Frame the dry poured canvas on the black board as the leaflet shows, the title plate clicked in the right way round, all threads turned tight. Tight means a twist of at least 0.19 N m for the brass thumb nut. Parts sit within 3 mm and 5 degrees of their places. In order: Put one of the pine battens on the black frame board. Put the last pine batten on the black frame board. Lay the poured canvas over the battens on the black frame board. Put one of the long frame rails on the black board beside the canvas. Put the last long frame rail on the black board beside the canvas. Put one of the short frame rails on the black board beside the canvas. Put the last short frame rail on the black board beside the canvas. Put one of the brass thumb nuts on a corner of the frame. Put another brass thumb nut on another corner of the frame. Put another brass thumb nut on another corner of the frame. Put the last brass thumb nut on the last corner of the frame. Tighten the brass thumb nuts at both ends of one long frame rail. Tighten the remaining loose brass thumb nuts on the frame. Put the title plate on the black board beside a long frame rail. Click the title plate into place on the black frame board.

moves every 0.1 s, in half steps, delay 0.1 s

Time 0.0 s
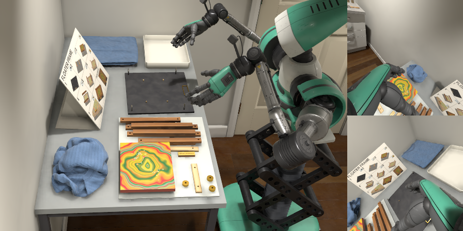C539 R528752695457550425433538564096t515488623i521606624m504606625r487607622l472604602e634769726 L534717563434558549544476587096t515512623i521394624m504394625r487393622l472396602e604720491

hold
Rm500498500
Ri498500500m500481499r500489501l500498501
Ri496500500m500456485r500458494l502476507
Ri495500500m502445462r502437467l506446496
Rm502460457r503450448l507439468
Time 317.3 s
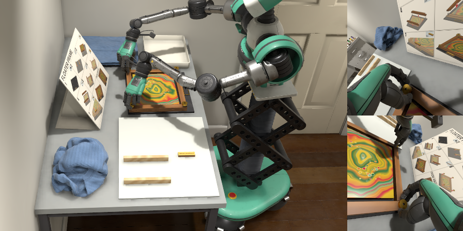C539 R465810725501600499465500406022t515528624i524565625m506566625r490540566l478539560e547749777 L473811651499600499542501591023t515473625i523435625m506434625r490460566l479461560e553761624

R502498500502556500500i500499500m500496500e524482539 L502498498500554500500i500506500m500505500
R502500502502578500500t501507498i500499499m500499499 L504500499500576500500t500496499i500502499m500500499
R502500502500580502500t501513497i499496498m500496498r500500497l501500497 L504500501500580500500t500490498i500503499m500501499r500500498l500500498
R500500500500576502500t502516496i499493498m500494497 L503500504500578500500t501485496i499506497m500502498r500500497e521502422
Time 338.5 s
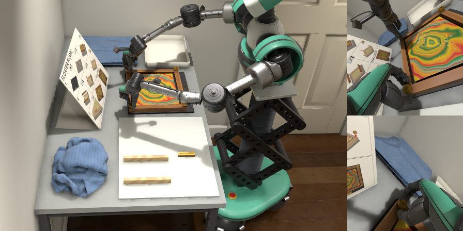C539 R464810725500600499462501593030t514525624i524570625m507570625r490539562l479539557e538749757 L474811651500600499533499406031t515477625i524430626m506430625r491460563l478460556e557757600

R502498502500416500500e530486579 L502498500500416500500
R504498501500412500500r500500502l500500501 L505498503502414500500r500500502l501500502e527514466
R502498500498410500500 L503498504502412500500l501501502
R500500500498408500500 L498500502500408500500l500500501
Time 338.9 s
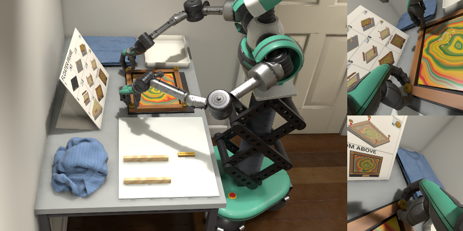C539 R465810724500600500425500566031t515524624i524570625m507570626r490539564l479539559e544747771 L474811651500600498572499430031t515477625i524430626m507431625r491460565l478460558e563759592

R500498500498408500500r500501501 L498500498500408500500l500500501
R502498500498406500500e531482546 L498500500500408500500
R502498502498410500500 L498498500498410500500
R500498502498418502500e511480519 L500498500498418500500
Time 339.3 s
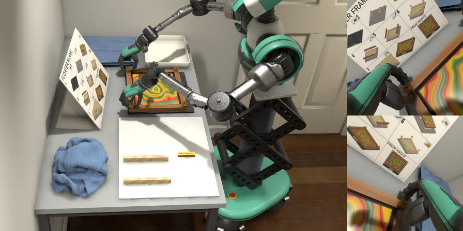C539 R465810724501600500400501494031t515524624i524570625m507570626r491540566l478539560e551744783 L474811651500600500600500499031t515477625i524430626m507431625r491460566l479461559e563763595

R498498502498424502500 L500500500500424500500
R496496503498428500500 L500502500500426498500
R498498500498428500500 L500502500497426496500e474490571
R498500500498422500500t500505500i499495500m500494500 L500500500498422498500t500494500i500506500m500505500
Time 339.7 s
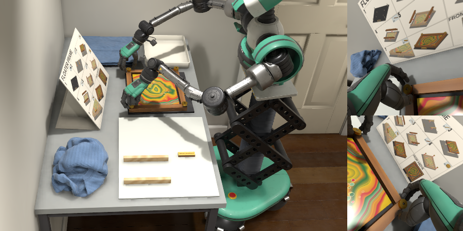C539 R465810725501600500420501440031t515524624i524570625m507570626r491540566l478539560e552742785 L474811652499600500584501554031t515477625i524430626m507431625r491460566l479461560e559765607

R498500500500416500500 L500500500500418498500
R500498498498430500500i500495500m500494500 L502500500500432498500t500494500i500506500m500505500
R502498498498466500500t500504500i500495500m500499500 L502500500498466498500t500499500i499506500m500505500
R502498498500508502500t500499500i500495500 L502500500498508498500i500506500m500505500
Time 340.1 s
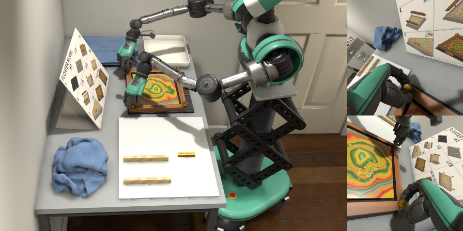C539 R465810725501600500465500406022t515528624i524565625m507564626r491540566l478539560e547747777 L473811651499600500542500591021t515472625i524436626m507435625r491460566l479461560e554761624

R502498500502550502500i500495500 L502498500500548500500i500507500m499500500
R502498502502576500500t500506498i500499499m500496498e527472545 L502498502502572500500t500492498i499503499m500502499e518514417
R500498502500580500500t500511497i499496498m499493497r500500497l500500498 L504500501500576500500t500486497i499504498m500504498r500500498l500500498
R500500502498576500500t501515496i498494498m499491497l501500497 L504500499500572500500t501482495i498507497m500507497r500500497l501500497
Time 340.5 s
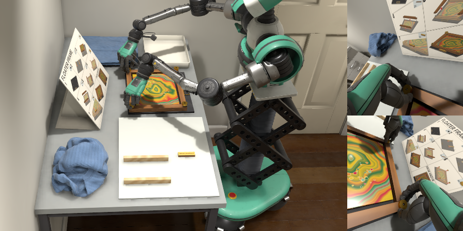C539 R465810724501600501439501421020t515528624i524561626m507565626r491540566l478539560e550744782 L473811651500600499565501576019t516473625i525440627m506437626r491460566l479461560e556763616

R502498500498574500500t501513497r500500497e512504512 L502498500500572500500t500484495i498508497
R500498500500578500500i499494498r500500497l501501497e506522501 L502498498500574500500i498509497r500500497l501499497
R498498500500584500500t500511497i499493497m500491496 L502498498500578500500r500500497
R498498500500588500500r499500497l500500498 L502498498502584500500l500500498e520484443
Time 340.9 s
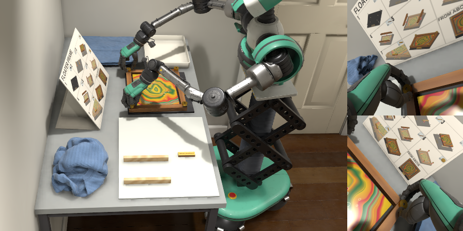C539 R465810724501600499406501466018t516531624i524562625m506565626r491540562l479539556e553744785 L474811652500600499595500531017t516470624i524439626m506437625r491460563l479461556e560764601

R498498502502590500500i499494498r499500497l500500498 L502498498502586500500r499500497l500500498
R500498502502592500500 L502498498500586500500
R500498502502592502500t500510498i499495499m500493498r500501497l500501498 L502498498502586500500r500499497l500499498
R500498502502592500500t500508498i499496499l500501498 L499498496502588500500
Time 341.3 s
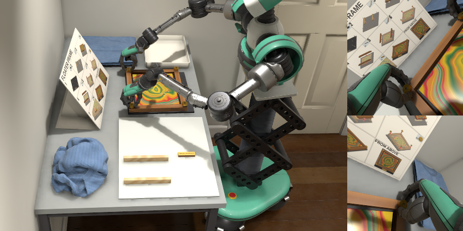C539 R465810724501600499403501523018t516530624i524561625m506564625r490540559l479540554e548747778 L474811652500600499597499476017t516470624i524439626m506437625r490460560l479460554e564761592

R500498502500592500500m500494498e460510423 L499498496502588502500
R502500500500592500500r500501499l500501499e462500417 L499498496502588502500t500486496m499508497r499499499l500499499
R502498500502572500500t500505499i500498500m500497499 L500498498502568500500t500493499i499505499m500504499l500500499
R502498500502536498500t500500501i500499500m500499500r500500501l500500501 L500498498502536500500t499500500i500501500m501500500r500500501l500500501
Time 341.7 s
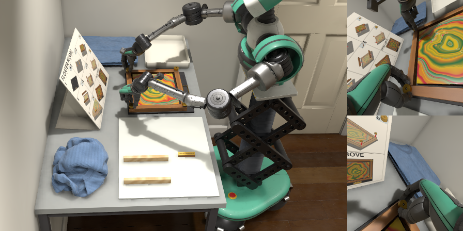C539 R464810724500600499440501580018t516530624i524561625m507564626r490541557l478541552e540750762 L474811651500600499563499422017t516470624i524439626m506437625r491459557l479459552e561758595

R502498500500490500500t500499500i500501500m500501500r500499501l500499501 L500498498500492500500t500501500i500499500m500499500r501501501l500501501
R502498500500444500500t500498500i500502500m500501500 L500498498498448500500i500498500m500498500
R502500502500416500500t500498499i500503499m500502499e527486577 L500498500500420500500t500501500i500498500m500498500
R502498500500408500500t500497500i500503500m500503500 L500498502500412500500t500503500i500498500m500497500
